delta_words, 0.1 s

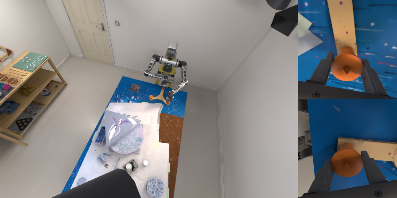R 356 1659 1334, 0 100 0, 3 0 -100, 48. L 418 1662 1070, 0 100 -1, 92 0 38, 48. Base. Camera 2489, 6 83 55, 100 -7 0

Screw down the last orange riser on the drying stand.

R right 1 near 2 cw 28 close 10 L away 1 tipaway 0 close 10 B500500500
